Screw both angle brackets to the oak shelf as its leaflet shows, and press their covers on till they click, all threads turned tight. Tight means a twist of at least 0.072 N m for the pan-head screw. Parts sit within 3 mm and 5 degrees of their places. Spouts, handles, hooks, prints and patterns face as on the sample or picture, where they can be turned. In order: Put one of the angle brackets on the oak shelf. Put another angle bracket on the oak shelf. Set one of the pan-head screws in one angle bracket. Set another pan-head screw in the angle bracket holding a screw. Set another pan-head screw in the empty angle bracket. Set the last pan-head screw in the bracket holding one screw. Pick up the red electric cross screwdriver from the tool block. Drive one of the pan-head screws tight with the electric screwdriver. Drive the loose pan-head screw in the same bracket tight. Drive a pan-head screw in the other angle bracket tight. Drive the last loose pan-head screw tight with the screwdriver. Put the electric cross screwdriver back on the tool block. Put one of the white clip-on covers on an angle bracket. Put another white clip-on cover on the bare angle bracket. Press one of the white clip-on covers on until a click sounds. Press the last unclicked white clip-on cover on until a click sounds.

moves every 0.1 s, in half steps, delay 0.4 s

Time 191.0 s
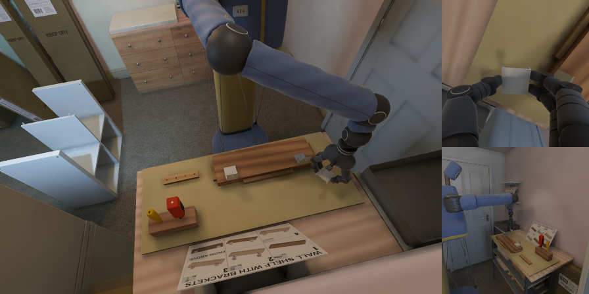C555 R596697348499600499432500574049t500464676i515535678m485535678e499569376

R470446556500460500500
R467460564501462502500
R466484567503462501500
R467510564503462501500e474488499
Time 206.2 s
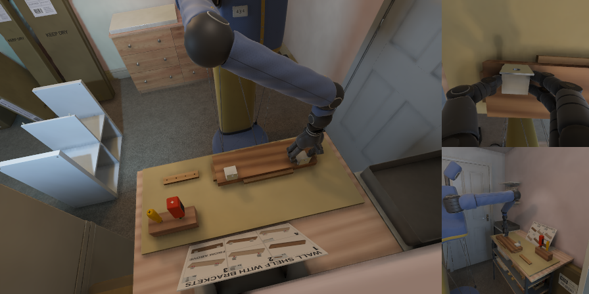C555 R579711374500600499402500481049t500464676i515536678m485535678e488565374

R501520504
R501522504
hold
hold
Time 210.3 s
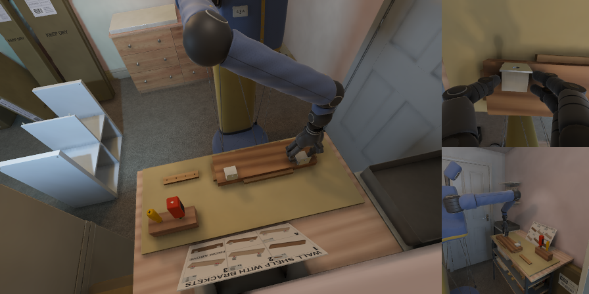C555 R578707375500600499402500481061t500458676i515542678m485542677e486561374

R402470484e407472504
R400476485e406476506
R400482485501498502500e405480509
R398490486e401490510
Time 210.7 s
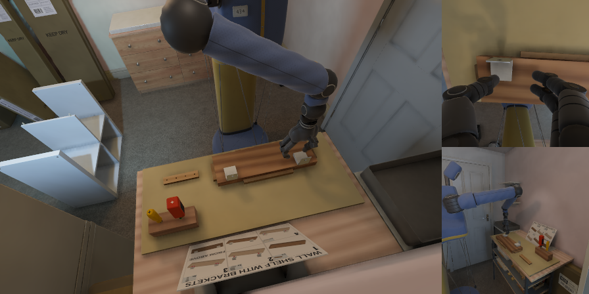C555 R565697373500600499402500482064t500456677i515543678m485543678e469553374

R397494484e398494514
R397498482500500500500e400498517
R397502482e405502520
R398506481e398524520
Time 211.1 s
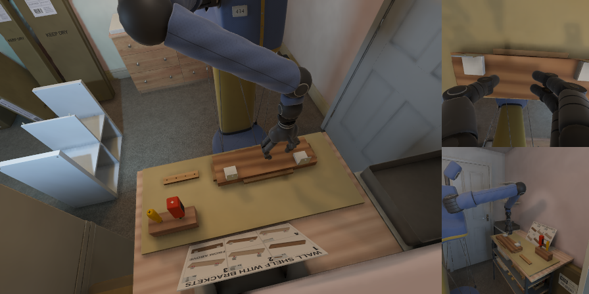C555 R543693369500600499402500481064t500456677i515543678m485543678e449548376

R402514480e394546520
R405520481
R416528481e420542520
R431532484e427556517
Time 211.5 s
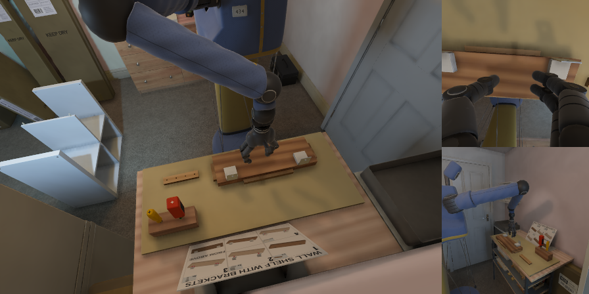C555 R521693365501600499402500481064t500456677i515543678m485543678e427549380

R450534487e447556512
R469532491e472536506
R487524494
R499514498
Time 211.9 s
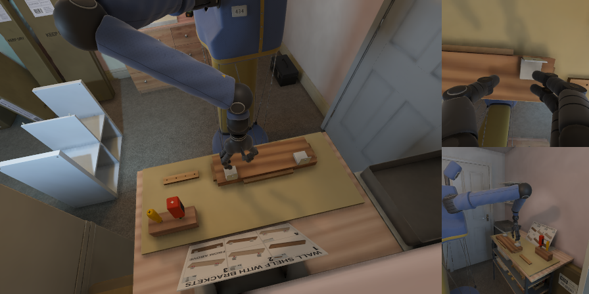C555 R501698361500600500402500481064t500456677i515543678m485543678e409559385

R503506501
hold
R501498502
hold
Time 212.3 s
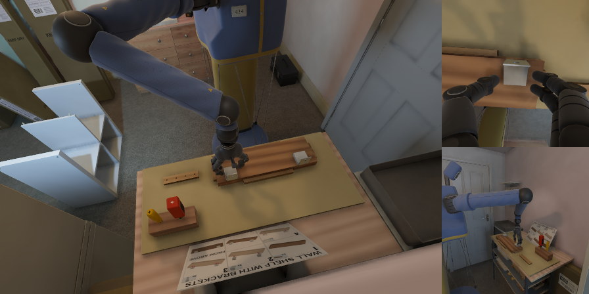C555 R495705358500600500402500481064t500456677i515543678m485543678e406563385

hold
hold
hold
hold
